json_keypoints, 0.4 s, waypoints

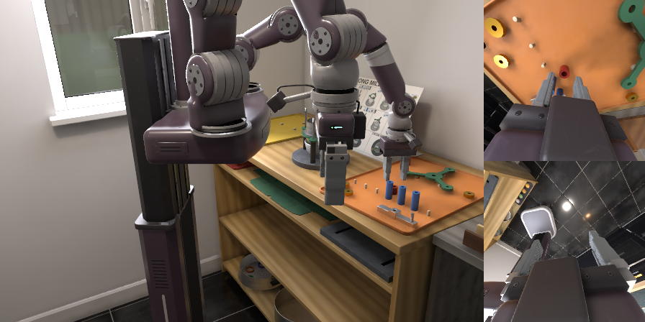R 274 -391 299, 0 0 -100, 0 -100 0, 94. L 522 179 65, 0 0 -100, 99 10 0, 39. Base. Camera 213 -991 572, -13 92 -36, 99 12 -5
{"right": {"points": [274.1, -390.8, 419.2, 273.9, -333.6, 299.3, 273.9, -447.6, 299.1]}, "left": {"points": [522.1, 178.9, 184.6, 551.4, 182.2, 64.6, 492.4, 176.3, 64.7]}, "base": [0.0, 0.0, 0.000]}

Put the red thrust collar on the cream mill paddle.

{"right": {"points": [274.2, -390.6, 419.2, 274.1, -333.5, 299.2, 274.1, -447.5, 299.1]}, "left": {"points": [522.1, 179.7, 139.8, 551.6, 182.9, 19.8, 492.6, 177.0, 19.8]}, "base": [-0.1, 0.2, 0.000]}
